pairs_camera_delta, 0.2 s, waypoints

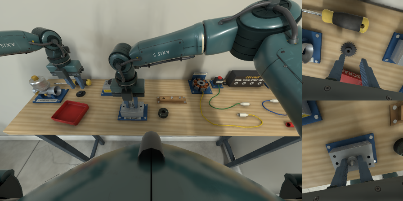R -78 17 483, 0 64 77, 100 1 -1, 23. L -341 -68 548, 1 65 76, 100 1 -1, 34. Base. Head 0 50. Camera 1337, 0 -64 -77

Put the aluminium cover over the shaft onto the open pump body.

R: position x=+0 y=+1 z=+1 rotation rx=+0.1 ry=+0.1 rz=-0.1 grip=+15 | L: position x=+0 y=+0 z=+0 | base forward=+0 left=+0 turn_left=+0.0
